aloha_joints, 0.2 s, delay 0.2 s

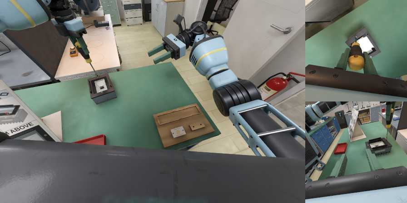R joints 91 0 -29 43 -74 102 -75, 565 27 247, -45 85 -26, 88 47 0, 50. L joints 126 37 -96 54 -82 100 -3, 621 369 233, -1 0 -100, -34 -94 0, 33. Torso joints 447. Base. Head 4 55. Camera 162 5 490, 58 4 -82, 6 -100 0
[2.202, 0.649, -1.678, 0.948, -1.433, 1.737, -0.051, 0.30, 1.597, 0.004, -0.500, 0.744, -1.286, 1.780, -1.308, 0.45, 0.447, 0.000, 0.000, 0.000, 0.065, 0.956]

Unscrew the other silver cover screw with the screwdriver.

[2.228, 0.641, -1.735, 0.943, -1.386, 1.710, 0.885, 0.00, 1.602, 0.004, -0.499, 0.746, -1.286, 1.780, -1.304, 0.45, 0.446, 0.000, 0.000, 0.000, 0.063, 0.954]
